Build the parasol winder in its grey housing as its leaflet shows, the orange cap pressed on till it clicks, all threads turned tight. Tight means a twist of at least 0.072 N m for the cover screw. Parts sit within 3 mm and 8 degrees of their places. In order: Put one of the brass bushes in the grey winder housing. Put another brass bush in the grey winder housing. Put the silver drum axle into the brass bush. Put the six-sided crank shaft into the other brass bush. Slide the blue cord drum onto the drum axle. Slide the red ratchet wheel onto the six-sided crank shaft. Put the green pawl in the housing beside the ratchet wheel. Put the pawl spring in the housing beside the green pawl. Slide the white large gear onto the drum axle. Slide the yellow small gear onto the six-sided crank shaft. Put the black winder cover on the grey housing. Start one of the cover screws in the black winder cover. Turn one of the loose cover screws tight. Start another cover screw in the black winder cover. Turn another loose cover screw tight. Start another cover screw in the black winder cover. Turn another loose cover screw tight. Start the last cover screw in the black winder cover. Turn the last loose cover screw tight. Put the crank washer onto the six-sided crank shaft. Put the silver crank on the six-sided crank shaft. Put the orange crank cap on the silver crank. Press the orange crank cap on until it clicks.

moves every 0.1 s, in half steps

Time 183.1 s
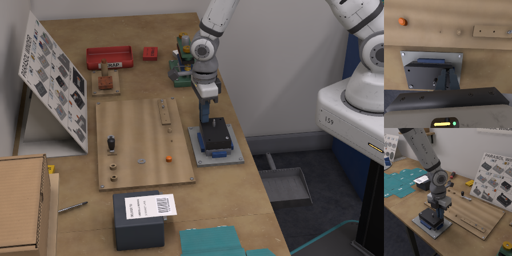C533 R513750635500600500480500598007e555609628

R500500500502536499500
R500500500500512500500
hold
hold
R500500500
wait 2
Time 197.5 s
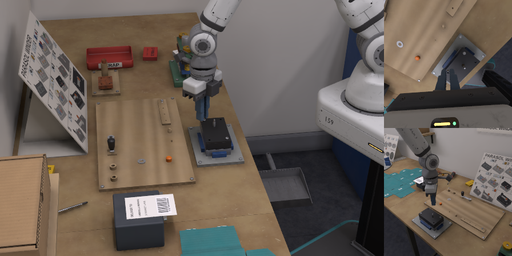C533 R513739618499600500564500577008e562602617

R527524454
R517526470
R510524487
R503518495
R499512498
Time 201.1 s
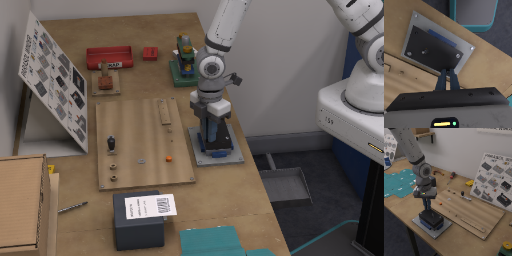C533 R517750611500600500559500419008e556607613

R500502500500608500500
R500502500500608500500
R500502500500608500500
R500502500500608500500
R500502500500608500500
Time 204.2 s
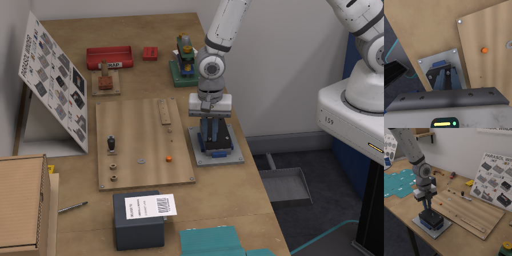C533 R517750611500600500400500496013e556607613

R501500502499390498500
R500500500498390501500
R500500500498390501500
R500500500500390500500
R500500500500390500500
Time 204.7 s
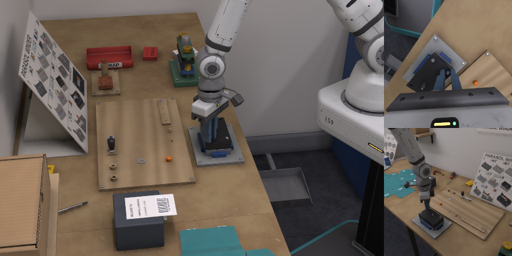C533 R517750611500600500452500412013e556607613

R500500500499390498500
R500500500499390498500
R500500500500390500500
R500498500500390500500
R500498500500390500500
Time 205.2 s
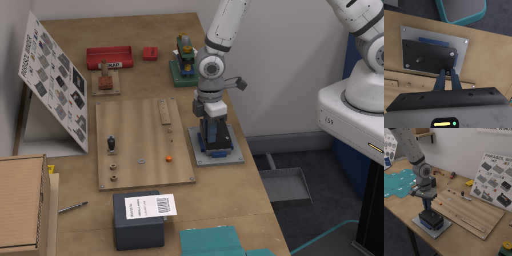C533 R517750611500600500550500413013e556608613

R500500500500390500500
R500500500500390500500
R500500500499390498500
R501500502499390498500
R501500502498390501500
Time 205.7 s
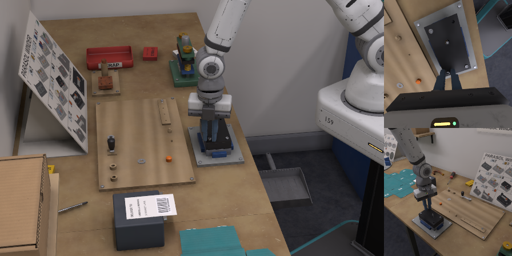C533 R517750611500600500600500498013e556608613

R500500500498390501500
R500500500500392500500
R500500500500390500500
R500500500499390498500
R500500500499394498500
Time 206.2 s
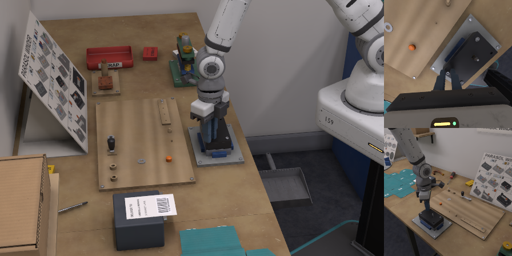C533 R517750611500600500554500584013e556608613

R500500500498410501500
R500500500498432501500
R500500500500464500500
R500500500500488500500
hold
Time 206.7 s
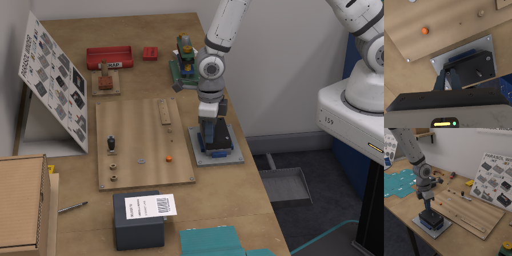C533 R517750611500600500515500599013e556608613

R500500500500500500493
R500500500
hold
hold
hold
hold
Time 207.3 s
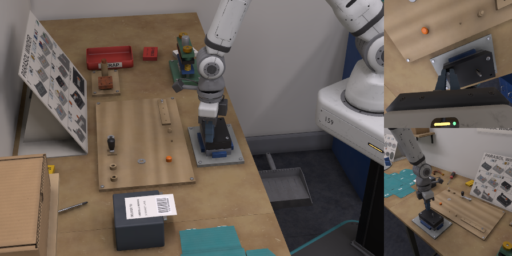C533 R517750611500600500516500599008e556608613

R500498500500536500497
R500498500500572500497
R500498500500592500497
R500500500500602500497
R500500500503608500500
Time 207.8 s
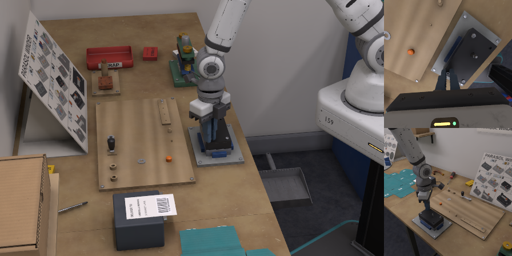C533 R517750611500600500578500563008e556608613

R500498500502610499500
R500498500500610500500
R500500500500610500500
R500500500500610500500
R500498500502610499500
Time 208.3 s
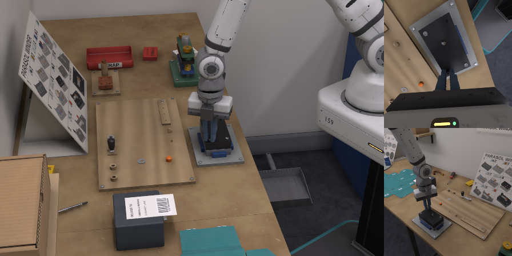C533 R517750611500600500594500466008e556608613

R500498500503610500500
R500500500501610502500
R500500500500610500500
R500500500500610500500
R500500500500610500500
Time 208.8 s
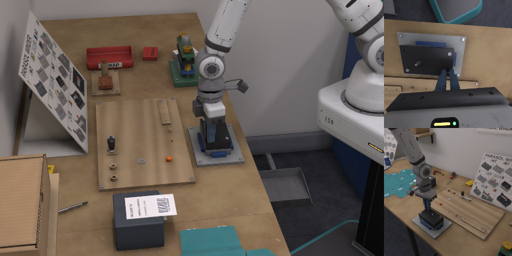C533 R517750611500600500520500402008e556608613

R500500500500610500500
R500500500502610499500
R500500500502610499500
R500500500501610502500
R500500500501610502500
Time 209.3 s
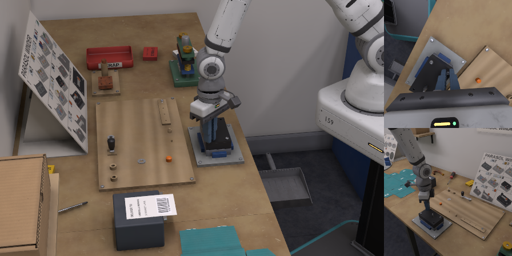C533 R517750611500600500426500432008e556608613

R500500500500610500500
R501500502500610500500
R501500502500610500500
R501500502502610499500
R500500500502610499500
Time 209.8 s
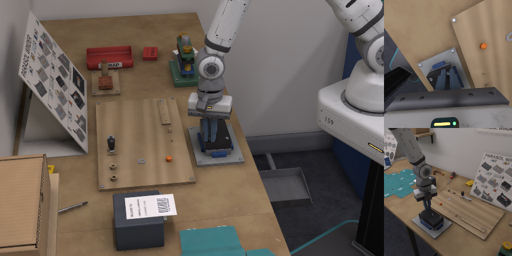C533 R517750611500600500404500528008e556608613

R500500500501610502500
R500500500501610502500
R500498500502606499500
R500498500502590499500
R500498500501568502506
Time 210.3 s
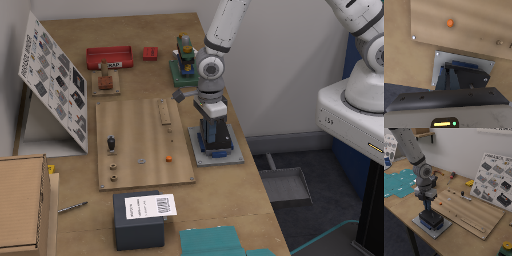C533 R517750611500600500464500593008e556608613

R500498500501536502500
R500500500500512500500
hold
hold
hold
R500498500500466500500
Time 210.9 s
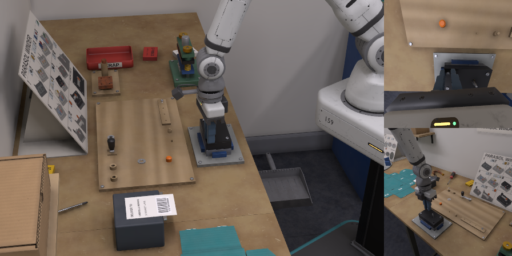C533 R517751611500600500474500597014e556608613

R500498500500430500500
R501498502500406500500
R501498502499396498500
R500500500499392498500
R500500500498390501500
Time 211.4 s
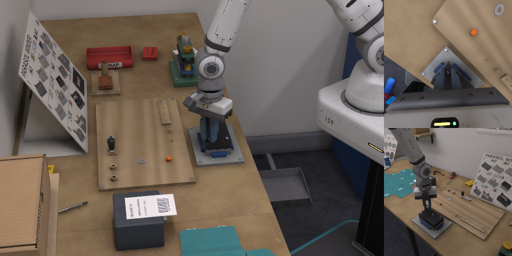C533 R517750611500600500411500545014e556608613

R500500500498390501500
R500498500499390498500
R500500500499390498500
R500500500500390500500
R500500500500390500500
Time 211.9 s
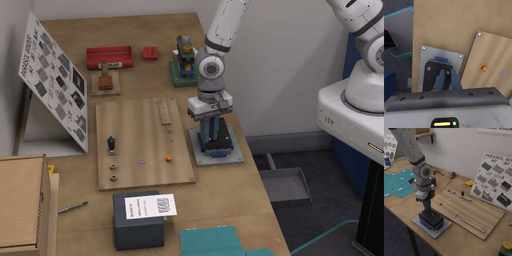C533 R517750611500600500415500447014e556608613

R500498500500390500500
R500500500499390498500
R500500500499390498500
R500500500498390501500
R500498500498390501500
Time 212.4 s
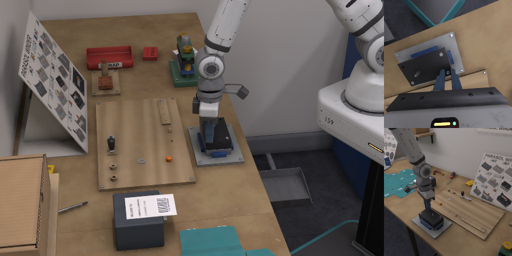C533 R516750611500600500501500400014e556608613

R500498500500390500500
R500500500500390500500
R502500499500390500500
R500500500500390500500
R500500500499390498500
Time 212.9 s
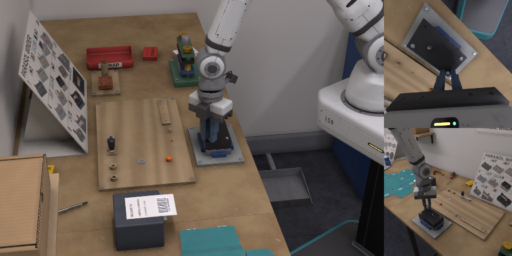C533 R517750611500600500586500449014e556607613

R500500500499390498500
R500500500500390500500
R500498500500390500500
R500498500500390500500
R500500500498390501500
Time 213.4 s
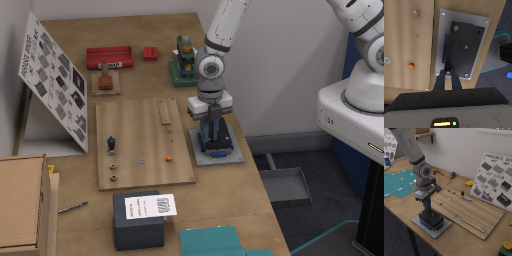C533 R516750611500600500588500547014e556608613

R501500502498392501500
R501500502499394498500
R500500500499410498500
R499502498500434500492
R500500500500464500500
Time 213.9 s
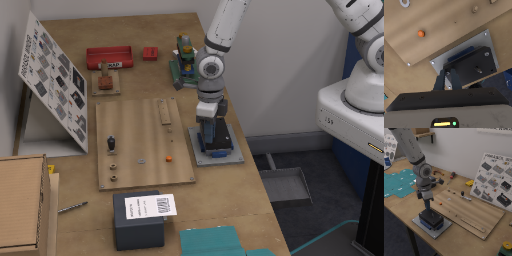C533 R517750611500600500522500598012e556608613

R500500500500486500500
hold
hold
R500500500500502500497
R500500500500502500497
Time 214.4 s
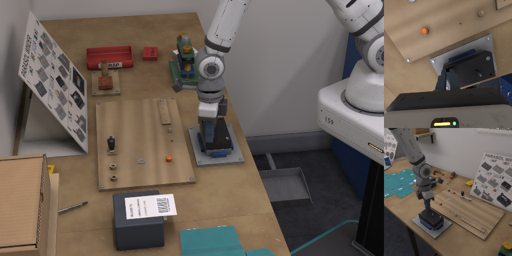C533 R517750611500600500516500599008e556608613

R500500500500500500497
R500500500500500500497
R500500500500506500497
R500500500500534500497
R500500500500566500500
R500500500501590502500
